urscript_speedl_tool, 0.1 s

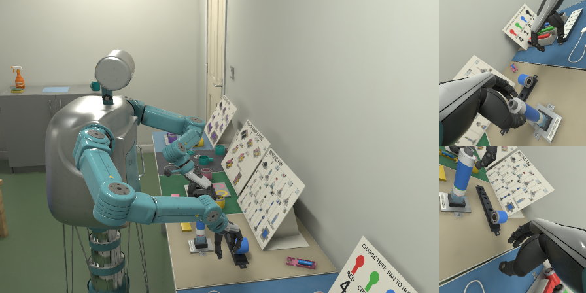R 38 786 1194, 0 100 0, 71 0 70, 44, tips 15 17 124, 23 76 125, 6 76 125. L -56 738 1424, -1 100 -2, -98 0 19, 40, tips 15 -19 124, 23 -74 126, 6 -74 125. Base. Camera 920, 1 34 94, 100 -2 0

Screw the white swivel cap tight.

speedl(in_tool([0.000, 0.000, 0.000, 0.00, 0.00, 0.00]), a=5) # right
rq_move(137) # right
set_thumb([0.000, 0.000, 0.000]) # right
set_index([0.000, 0.000, 0.000]) # right
set_middle([0.000, 0.000, 0.000]) # right
speedl(in_tool([0.000, 0.000, 0.000, 0.01, 0.02, -0.04]), a=5) # left
rq_move(148) # left
set_thumb([0.000, 0.000, 0.000]) # left
set_index([0.000, 0.000, 0.000]) # left
set_middle([0.000, 0.000, 0.000]) # left
set_base([0.000, 0.000, 0.00])
